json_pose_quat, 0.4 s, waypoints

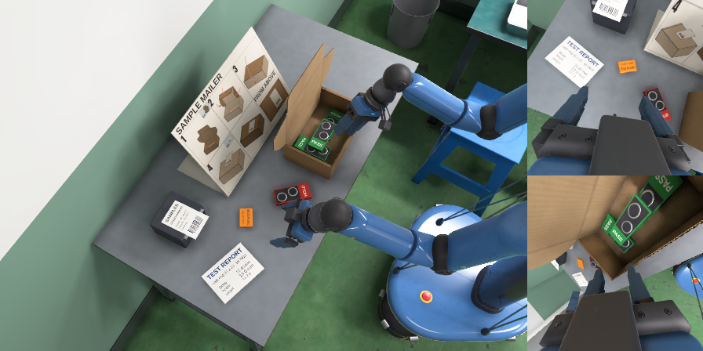R 572 27 944, 36 44 -82, -52 -64 -57, 43. L 591 371 933, 57 12 -81, 21 -98 1, 94. Base. Camera 375 765 2180, 24 -36 -90, -87 -50 -3
{"right": {"position": [0.572, 0.027, 0.944], "rotation": [0.283, -0.899, 0.318, -0.100], "gripper": 0.043}, "left": {"position": [0.591, 0.371, 0.933], "rotation": [0.030, -0.946, -0.103, -0.304], "gripper": 0.094}, "base": [0.000, 0.000, 0.000]}

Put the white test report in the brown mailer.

{"right": {"position": [0.572, 0.028, 0.944], "rotation": [0.282, -0.900, 0.318, -0.100]}, "left": {"position": [0.665, 0.497, 0.883], "rotation": [-0.012, -0.933, 0.029, -0.358]}}
